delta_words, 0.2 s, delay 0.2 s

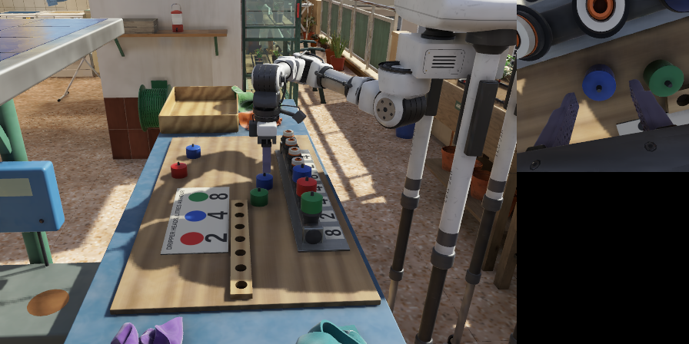R 22 462 1050, 0 100 -1, -1 -1 -100, 60. Base. Camera 548, 0 42 91, 100 0 0

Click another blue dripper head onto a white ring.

R left 5 down 10 away 5 tipaway 0
